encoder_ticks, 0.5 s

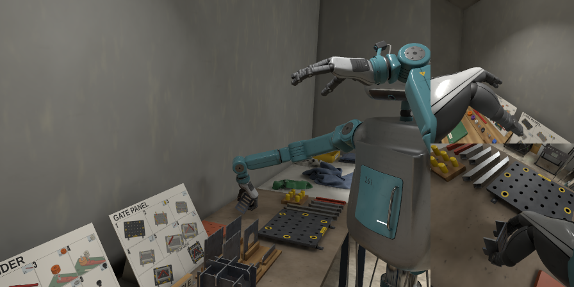R joints 35 65 -36 54 61 -90 -152, 330 -682 85, 16 -53 -83, -72 51 -47, 49, tips 15 15 124, 20 78 125, 4 79 125. L joints 93 42 -28 121 60 -91 96, 459 149 671, 47 -73 -49, -88 -36 -30, 96, tips 15 12 123, 21 -106 124, 4 -106 125. Torso joints 380. Camera 915 992 686, -25 -95 -17, -97 25 1
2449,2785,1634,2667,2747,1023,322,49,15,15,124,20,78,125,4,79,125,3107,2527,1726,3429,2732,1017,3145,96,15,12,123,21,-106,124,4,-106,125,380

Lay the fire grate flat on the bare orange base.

2394,2799,1740,2671,2881,1096,429,34,18,50,114,20,54,120,4,65,122,3107,2527,1726,3430,2733,1017,3145,96,15,12,123,21,-106,124,4,-106,125,381
